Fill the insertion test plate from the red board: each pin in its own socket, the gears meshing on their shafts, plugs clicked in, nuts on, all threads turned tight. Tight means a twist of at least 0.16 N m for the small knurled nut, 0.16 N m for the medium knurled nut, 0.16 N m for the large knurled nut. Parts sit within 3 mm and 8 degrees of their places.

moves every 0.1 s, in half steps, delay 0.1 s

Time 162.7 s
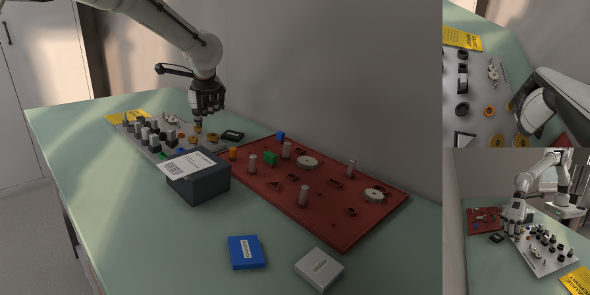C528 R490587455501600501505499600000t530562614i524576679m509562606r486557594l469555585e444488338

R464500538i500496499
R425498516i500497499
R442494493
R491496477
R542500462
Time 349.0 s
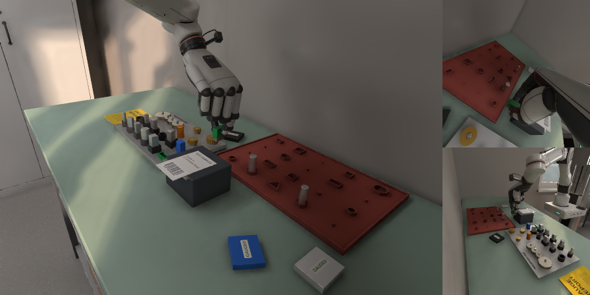C528 R503569409501600501563500423002t521549676i523581677m509565589r486561580l469559572e436484338

R470504498498536502500
R472504498500536502500
R470506498500536502500
R470504496500536502500
R470504496500536502500
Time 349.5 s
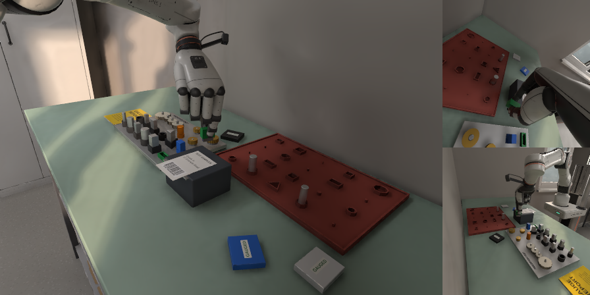C528 R494570409501600501530501405002t521549676i523581677m509565589r486561580l469559572e438493345

R470504498498536502500t503523492
R470504498498536502500
R470506496500536502500
R472504496500536502500
R472504496500536502500
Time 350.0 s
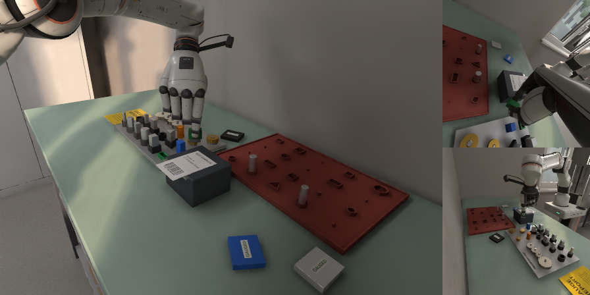C528 R487571410501600500500500400002t521549676i523581677m509565589r486561580l469559572e439499348

R470504496500536502500
R470504494500536502500
R472504494500536500500
R474504494500536500500
R476502497500534502500
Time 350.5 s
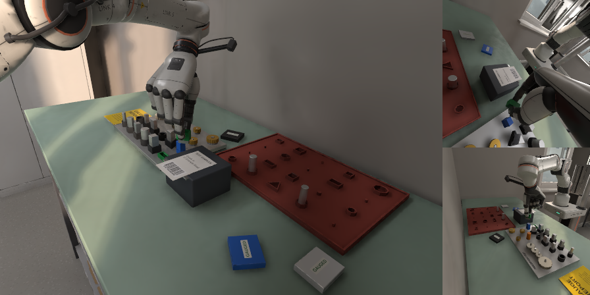C528 R480572410501600500466500406002t521549676i523581677m509565589r486561580l469559572e441502350

R480502497500534502500
R484502497500534502500
R486500495502536502500
R488500495502536502500
R488500497502536500500
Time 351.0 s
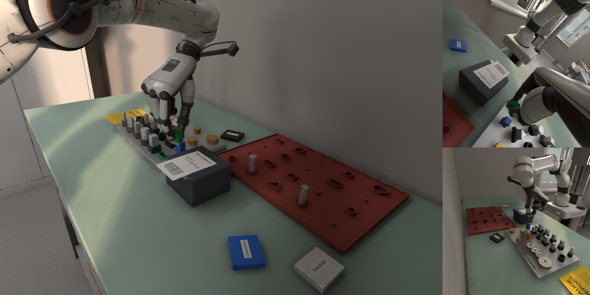C528 R475573410501600499437500422002t521549676i523581677m509565589r486561580l469559572e444502348

R484502497502534500500
R474506498502524500500
R466514498502512502500
R468522498502504502500
R480524497
